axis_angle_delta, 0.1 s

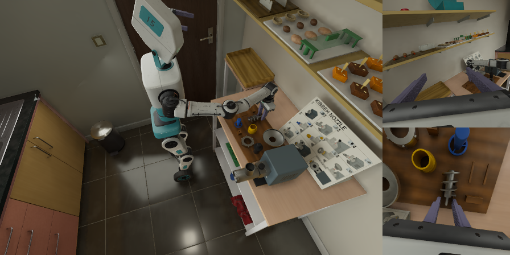R 635 -220 35, 0 0 -100, -9 100 0, 35. L 279 268 523, 87 -47 -17, -48 -87 -6, 128. Base. Camera 81 -898 1075, 5 57 -82, 97 -22 -10

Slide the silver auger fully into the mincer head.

right position: 0.0 0.0 0.0; rotation: -0.79 -0.58 0.19 0.2; gripper: 0.0
left position: 0.0 0.0 0.0
base: 0.0 0.0 0.0
